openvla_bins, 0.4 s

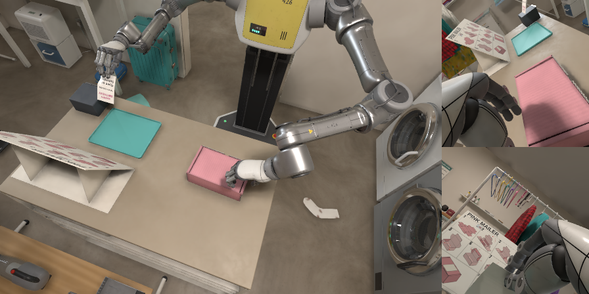R -456 -291 1001, -28 95 13, -16 9 -98, 0, tips 18 44 133, 25 56 135, 6 57 135, -11 53 130. L 78 112 836, -8 53 84, 98 21 -5, 48, tips 13 -19 134, 25 -83 135, 6 -83 135, -11 -84 131. Base. Camera 896, 5 -55 -84

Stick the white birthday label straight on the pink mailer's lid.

189 162 110 127 130 131 0 128 127 128 128 128 128 128 128 128 128 128 128 128 128 128 128 128 128 119 128 128 128 128 128 128 128 128 128 128 128 128 128 128 128
